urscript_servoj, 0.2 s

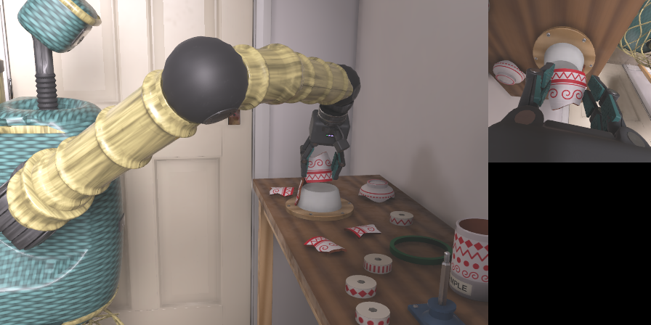R joints 130 34 64 105 140 61 147, 672 16 123, -7 45 -89, -100 2 9, 62. Torso joints 379. Camera 457 -1226 459, 3 97 -25, 100 -3 0
servoj([2.2650, 0.5980, 1.1170, 1.8266, 2.4364, 1.0651, 2.5658])
rq_move(115)
set_torso([0.379])

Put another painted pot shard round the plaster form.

servoj([2.1841, 0.7061, 1.1417, 1.8510, 2.4563, 1.0075, 2.4914])
rq_move(133)
